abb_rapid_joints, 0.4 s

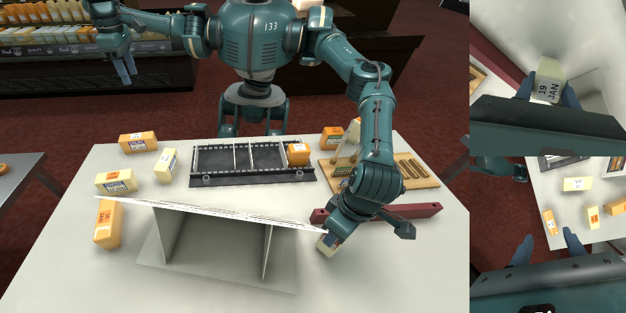R joints 131 71 -103 112 -67 108 119, 361 -333 312, 0 0 -100, 97 25 0, 57. L joints 89 22 -100 34 97 -84 62, 642 292 97, 0 1 -100, 78 -63 -1, 45. Torso joints 419. Base. Camera 894 108 595, -67 -15 -73, -20 98 -2
T_ROB_R: MoveAbsJ [131.0,70.8,-103.5,112.3,-67.3,108.2,119.0], vmax, fine, tool0;
T_ROB_R: g_MoveTo 56.9;
T_ROB_L: MoveAbsJ [89.0,22.0,-99.6,33.5,97.0,-83.9,62.4], vmax, fine, tool0;
T_ROB_L: g_MoveTo 44.9;
Set_torso [418.7];
Set_base [0.0,0.0,0.0];

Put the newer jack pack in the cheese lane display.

T_ROB_R: MoveAbsJ [131.1,70.8,-103.5,112.4,-67.3,108.2,119.0], vmax, fine, tool0;
T_ROB_L: MoveAbsJ [99.3,27.5,-98.9,46.4,98.3,-92.5,62.2], vmax, fine, tool0;
T_ROB_L: g_MoveTo 41.3;
Set_base [0.1,-0.2,0.0];
